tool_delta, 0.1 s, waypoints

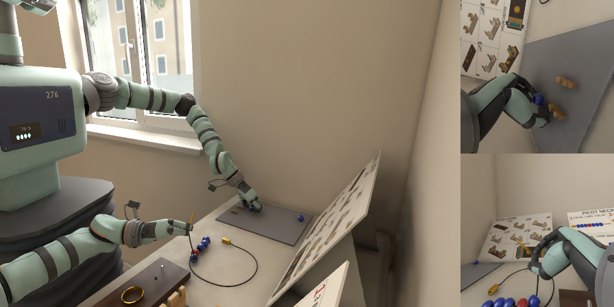R -96 347 545, 82 39 41, 57 -53 -63, 0, tips 15 31 90, 16 42 92, 6 37 53. L 81 435 813, 31 91 29, -67 0 74, 14, tips 14 -21 90, 14 -58 91, 5 -36 62. Base. Camera 1242, 0 27 96, 100 0 0

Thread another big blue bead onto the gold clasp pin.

R500500500t501510495i502490493m500500500 L500500500500500500493t501495500i501505500m500500500 B500499501
